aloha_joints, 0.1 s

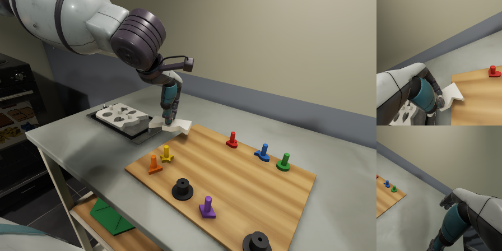R joints 10 66 83 126 80 -114 25, 383 -622 232, 1 1 -100, 94 -34 0, 119, tips 21 -14 152, 30 130 154, 6 130 155. L joints 150 22 -104 119 70 -83 103, 660 -84 83, 0 1 -100, -100 -7 -1, 0, tips 22 -43 153, 24 -71 155, 9 -55 79. Torso joints 279. Camera 175 -281 362, 83 24 -51, 29 -96 3
[2.616, 0.386, -1.811, 2.070, 1.223, -1.441, 1.794, 0.00, 0.022, -0.043, 0.153, 0.024, -0.071, 0.155, 0.009, -0.055, 0.079, 0.171, 1.158, 1.456, 2.198, 1.395, -1.992, 0.436, 1.00, 0.021, -0.014, 0.152, 0.030, 0.130, 0.154, 0.006, 0.130, 0.155, 0.279]

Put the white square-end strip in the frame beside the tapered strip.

[2.602, 0.459, -1.806, 2.095, 1.199, -1.331, 1.611, 0.00, 0.022, -0.051, 0.151, 0.026, -0.062, 0.152, 0.009, -0.055, 0.079, 0.170, 1.158, 1.455, 2.199, 1.394, -1.992, 0.436, 1.00, 0.021, -0.014, 0.152, 0.030, 0.130, 0.154, 0.006, 0.130, 0.155, 0.279]
